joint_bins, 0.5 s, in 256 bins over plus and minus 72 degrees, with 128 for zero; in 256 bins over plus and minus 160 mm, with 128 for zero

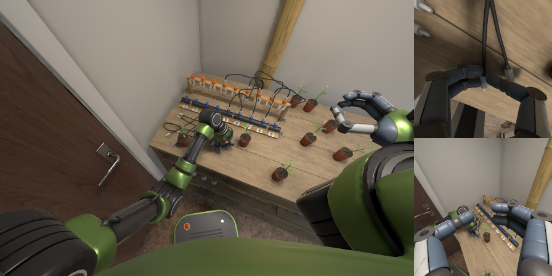R joints 75 26 141 143 -109 88, 321 -356 1323, 85 49 -18, 50 -87 0, 27, tips 0 -23 129, 12 21 130, -12 22 131. L joints -36 21 88 32 -92 129, 465 -127 869, -8 9 -99, -10 -99 -8, 5, tips 0 13 126, 12 -8 130, -12 -9 130. Torso joints 618. Base. Camera 100 -12 1608, 51 -7 -86, -13 -99 0

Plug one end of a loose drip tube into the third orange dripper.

122 118 129 120 128 121 54 128 128 128 128 128 128 128 128 128 130 131 149 127 116 122 0 128 128 128 128 128 128 128 128 128 128 128 128 128
